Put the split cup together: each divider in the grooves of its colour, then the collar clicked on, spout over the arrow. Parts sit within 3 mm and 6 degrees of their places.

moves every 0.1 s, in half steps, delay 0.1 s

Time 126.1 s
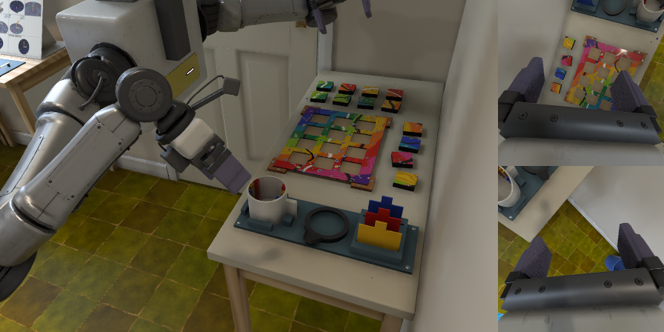C539 R484605370557582493545462419094e397611339 L547586478516574434408536518094e545605570

hold
B495500500
B483500500
B468500500
B455500499
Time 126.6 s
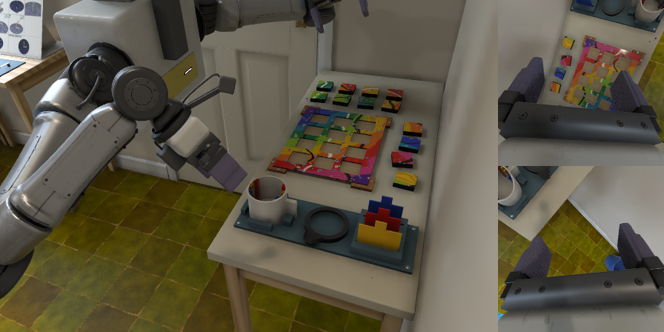C539 R481604371557582493545461420094e394611341 L544586479516574434409536518094e542605572

B447499499
B445499499
B450500500
B461500500
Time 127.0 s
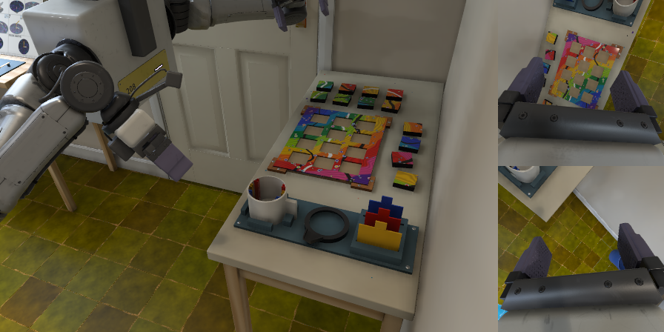C539 R458605380557582493545462419094e374611349 L522586488516574434408536518094e523605579

B476500500
hold
hold
hold
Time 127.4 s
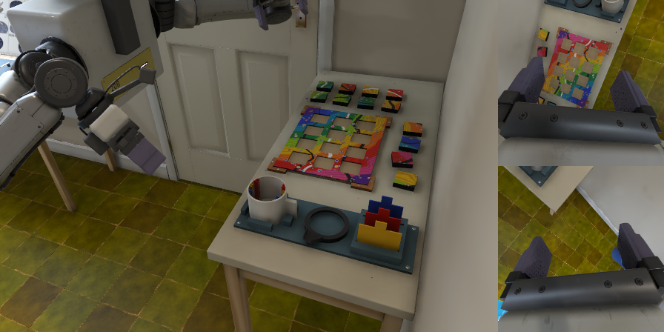C539 R450605384557582493545462419094e363611354 L514586492516574434408536518094e512605584

hold
hold
hold
hold
